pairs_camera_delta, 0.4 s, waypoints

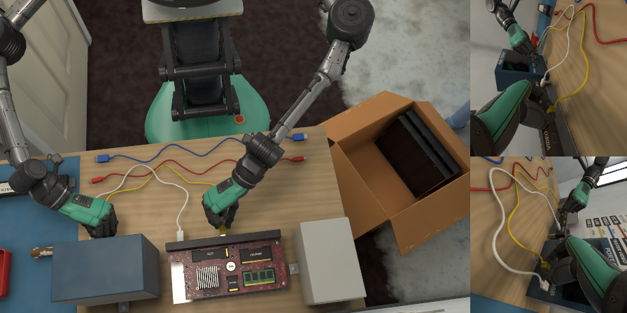R -303 186 949, 9 84 53, 100 -9 -2, 3, tips 13 34 125, 16 59 125, 6 45 62, -10 43 56, -22 42 50. L -32 158 958, 5 85 52, 99 -13 11, 2, tips 14 -34 124, 17 -57 125, 7 -45 63, -10 -43 56, -22 -42 51. Base. Camera 1004, 0 -38 -93

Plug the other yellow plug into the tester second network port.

R: position x=+2 y=+7 z=-2 grip=-3 thumb thumb_x=+2 thumb_y=+18 thumb_z=-6 index index_x=+3 index_y=-16 index_z=-6 middle middle_x=+0 middle_y=+0 middle_z=+1 ring ring_x=+0 ring_y=+0 ring_z=+0 little little_x=+0 little_y=+0 little_z=+0 | L: position x=+0 y=+1 z=+0 rotation rx=-0.1 ry=+0.0 rz=+0.0 grip=-2 thumb thumb_x=+5 thumb_y=-27 thumb_z=-11 index index_x=+3 index_y=+25 index_z=-12 ring ring_x=+0 ring_y=+0 ring_z=+0 little little_x=+0 little_y=+0 little_z=+0 | base forward=+0 left=+0 turn_left=+0.0
